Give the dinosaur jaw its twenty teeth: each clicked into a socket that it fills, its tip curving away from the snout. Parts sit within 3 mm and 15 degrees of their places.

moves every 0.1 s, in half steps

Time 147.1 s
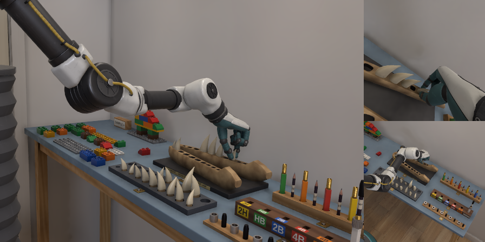C511 R540581532515599499581488557000t514539624i516557626m507544565r490542558l479541552e452528467

R485554490r500501498l500501499
R487548491
R492532494
R497512498
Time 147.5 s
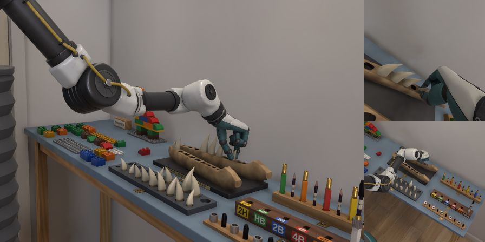C511 R539581532515599500581488557000t513541623i516559626m507544563r490543556l478542551e452529467

R500498500
R502490501
R499488502
hold
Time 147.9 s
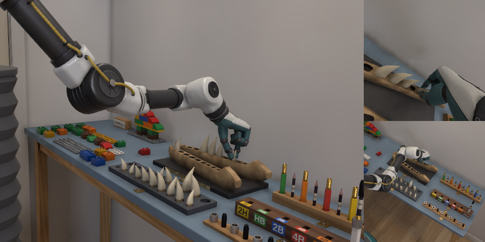C511 R540581532512599498582491557000t514539624i516557626m507544563r490543556l478542551e453528467

R497490501t506536480i508463479m500501500
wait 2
Rt503520492i504480492
R497488501t501500500i501500500m500499500
R497486501t500498500i499502500
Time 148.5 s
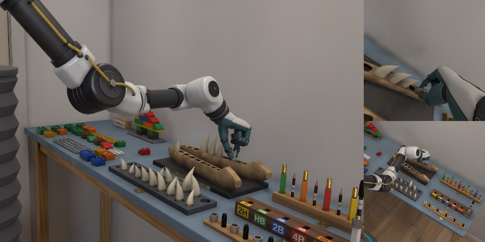C511 R540580532512599498582491557000t515537625i519559627m507545563r490543556l478542551e453528467

R497486501t498496499i496504499
R500482493498502499500t500492499i498508499m500499503r500499502l500499501
R504476483498504499500t500492500i498506500m500499505r500500504l501498505
R507464464497516501500t500495501r500498506l500499503
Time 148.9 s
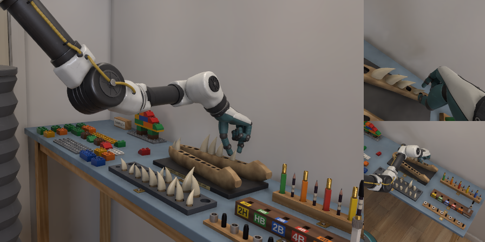C511 R541576530513599497583491555010t515529624i516565626m507543567r490542559l479541554e453528466

R507452447496528499500i499500500m499500507r500499503l501498505
R498442431494538498500t501500500r500497504l500499504
R487436423493542500500m500500505r500498503
R482442427494530501500r500499503l500500502
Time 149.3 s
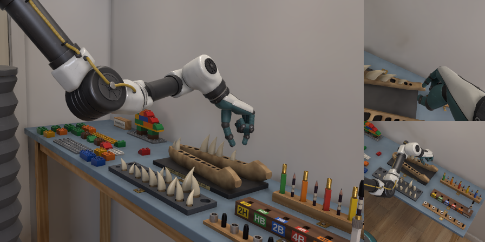C511 R540565517512599490594492533011t515529624i515565626m506543573r490539564l478539558e455530458

R481452439497514501500
R485472454m500501501r500501501
R490486469r500501501
R494494484
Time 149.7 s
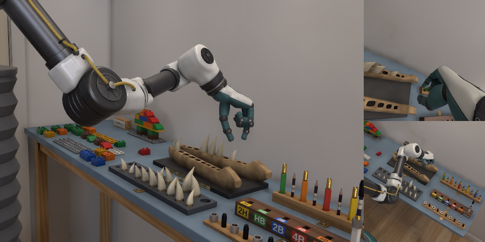C511 R538561508511599489595492530011t515529624i515565626m507544574r490540566l478539559e456529447

hold
hold
hold
hold
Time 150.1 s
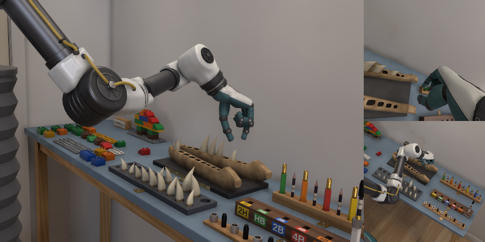C511 R538561508511599489595493530011t515529624i515565626m507544574r490540566l478539559e457529446

B500501499
B503506495
B508517486
B513529475
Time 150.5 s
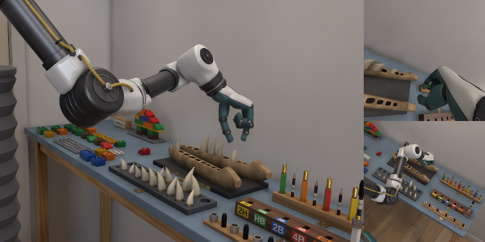C511 R537561506510599489596493527011t515529624i515565626m507544574r490540566l478539559e454529447

B518539466
B523547459
B526553454
B528556450
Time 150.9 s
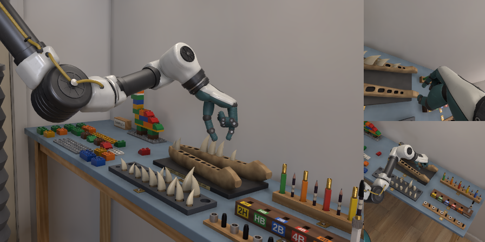C511 R526560503509599488599492515011t515529624i515565626m507544574r490540566l478539559e438530454

B528556451
B526554452
B523548458
B520540464
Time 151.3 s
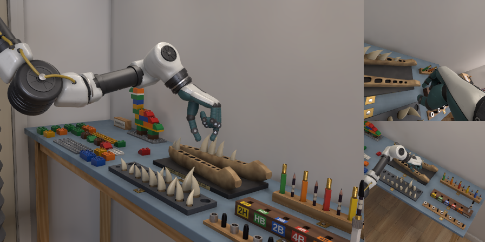C511 R516560502507599486600493501011t515529624i515565626m507544574r490540566l478539559e422529464

B515531472
B509520481
B504509492
hold
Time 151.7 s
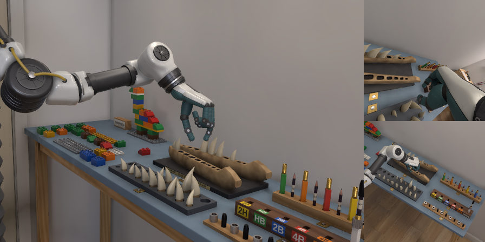C511 R512560501507599486600493496011t515529624i515565626m507544574r490540566l478539559e415529469

hold
hold
hold
hold
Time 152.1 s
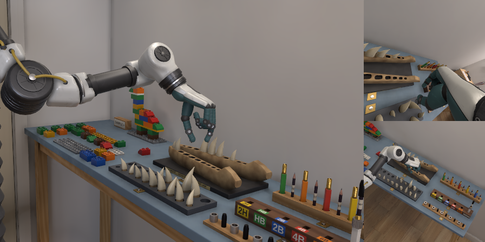C511 R513561500507599486600493496011t515529624i515565626m507544574r490540566l478539559e415529469

hold
hold
hold
hold
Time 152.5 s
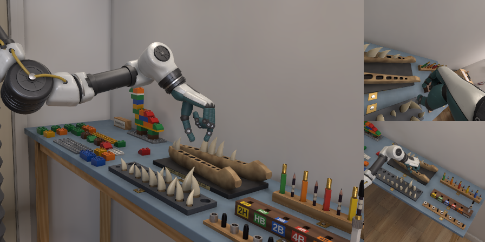C511 R513561500507599486600493496011t515529624i515565626m507544574r490540566l478539559e415529469

hold
R493496493
R485500483500504500500
R478518465497516501500
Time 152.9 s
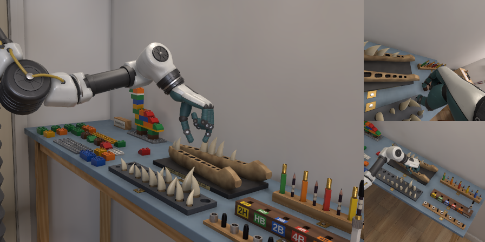C511 R511561498506599486600493494011t515529624i515565626m507544574r490540566l478539559e415529467

R472536452496528502500
R466558436492546504500
R463568429492560504500
R466564433492554504500
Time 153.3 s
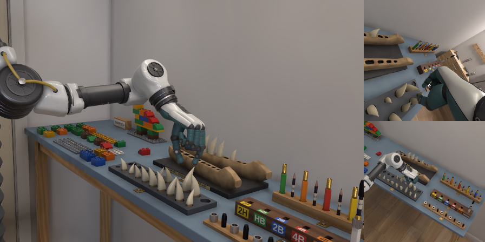C511 R505573485498598481593494463011t515529624i515565626m507544574r490540566l478539559e411532466

R470554444495538504500
R480538462496520502500
R488522482
R495508497
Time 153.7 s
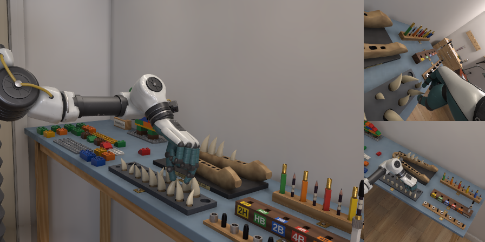C511 R501581478494598479587495451011t515529624i515565626m507544574r490540566l478539559e409533465

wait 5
R499496502
hold
hold
hold
R500508500500502500500
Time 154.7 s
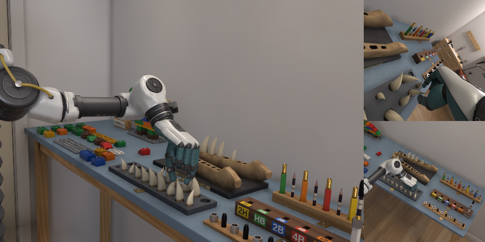C511 R501581478494598479587495452011t515529624i515565626m507544574r490540566l478539559e409533466

R499520502
R499528502500502500500
R499528502t500505500i501494500
R499520502
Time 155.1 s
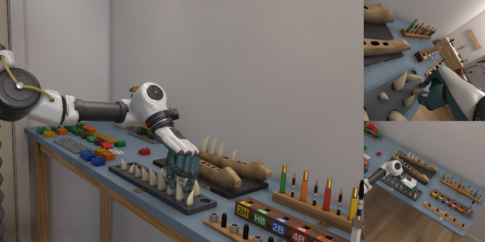C511 R502586478494598479587495451010t515530624i515564626m507544574r490540566l478539559e408534468

R499510502i501494500
R497502501t500504500i501494500
Rt500499500i500497500
Rt500504499i500495498
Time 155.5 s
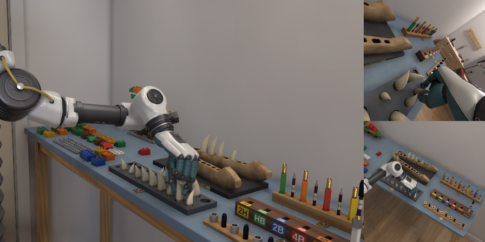C511 R502588478494598479587495451004t515533625i516559626m507544574r490540566l478539559e408534469

Rt501509497i501491496m500500497r500500497l501500498
Rt501512496i502490496
Rm500500497r500500497l501501497
R499494502t501511497i502489497m500500497r500500497
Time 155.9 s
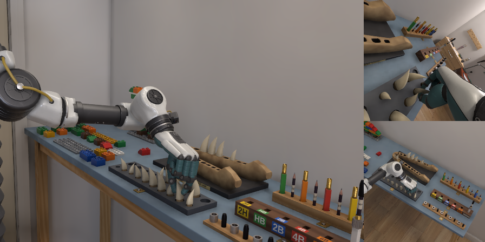C511 R502588478494598479587495451002t515534624i516558625m507544571r490540563l479540557e408534469

R499478502i501489496m500500497r500500497l500500498
R498456503m500500497r500500497l500500498
R501436513500496500500
R504426529500492500500m500500497r500501497l500501498
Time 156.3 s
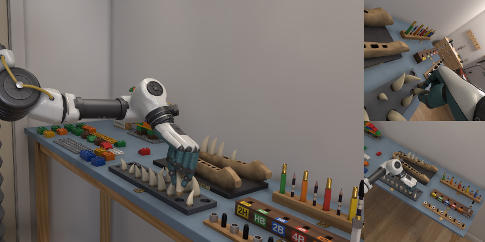C511 R502581479494598479587495451002t515534624i516557625m507544568r490540560l479540554e409533467

R511428563500478500500
R515436595500464500500
R522452621500448500500m500500497r499501498l500501498
R523470629500438500500
